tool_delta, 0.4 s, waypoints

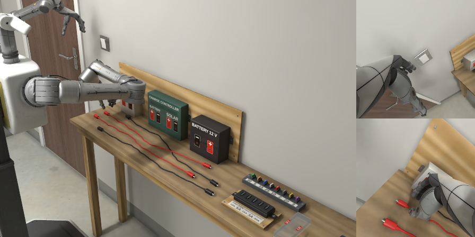R -381 931 1980, -1 100 6, 75 -3 67, 30, tips 15 28 134, 26 74 136, 6 75 135, -10 43 72. L -579 581 2202, 0 100 0, -73 0 -69, 104, tips 9 10 133, 25 -112 135, 6 -113 135, -11 -113 131. Base. Camera 1859, 0 45 89, 100 -1 0

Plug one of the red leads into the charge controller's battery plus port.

R498507519500500500494t500503500i500497500m500496500r500500499 L500500500500500500500 B500501500
